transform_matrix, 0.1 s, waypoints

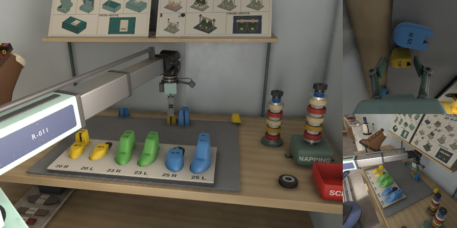R 871 268 60, 0 0 -100, -67 -74 0, 69. Base. Camera 38 -641 532, 63 68 -37, 73 -68 -2
matrix: 0.744 -0.669 -0.002 0.871 -0.669 -0.744 0.000 0.268 -0.002 0.001 -1.000 0.060; gripper: 0.069
base: 0.000 0.000 0.000

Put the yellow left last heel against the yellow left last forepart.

matrix: 0.749 -0.662 -0.002 0.871 -0.662 -0.749 0.001 0.267 -0.002 0.000 -1.000 0.038
base: 0.000 0.000 -0.001
